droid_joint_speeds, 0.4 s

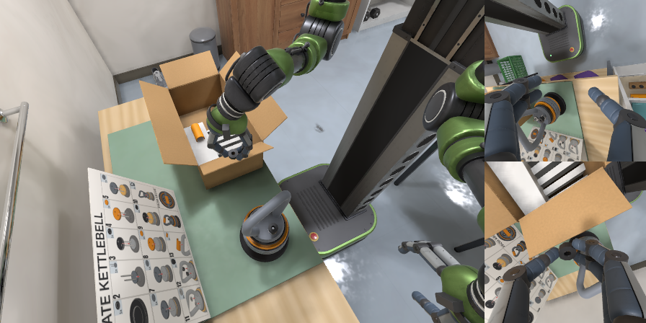R joints -34 5 107 -31 -86 -128, 482 -16 280, 1 4 -100, -92 39 0, 18, tips 0 -17 145, 12 18 146, -12 19 146. L joints 46 -14 125 -6 -97 -157, 264 391 263, -15 -40 -90, 30 85 -43, 70, tips 0 44 145, 12 -43 147, -12 -43 147. Torso joints 780. Base. Camera 575 333 776, -18 -52 -83, -92 40 -5

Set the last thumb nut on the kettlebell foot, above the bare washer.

[-0.04, 0.00, -0.02, 0.39, 0.35, -0.48, 0.98, 0.000, 0.000, 0.000, 0.000, 0.000, 0.000, 0.000, 0.000, 0.000, 0.00, 0.00, 0.00, 0.00, 0.00, 0.00, 0.44, 0.000, 0.000, 0.000, 0.000, 0.000, 0.000, 0.000, 0.000, 0.000, 0.000, 0.000, 0.000, 0.000]
